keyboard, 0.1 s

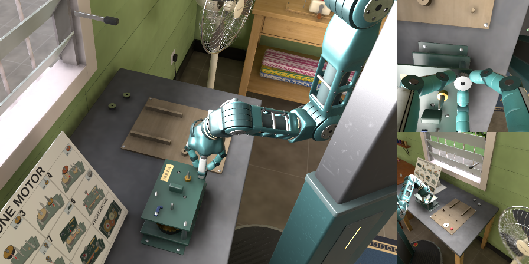R 84 796 675, 1 100 0, 78 -1 -63, 25, tips 0 -21 152, 18 10 152, -18 10 152. Base. Camera 892, 6 70 71, 100 -9 0

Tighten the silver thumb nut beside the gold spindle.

> a1 q12 z4 index 1 0 1
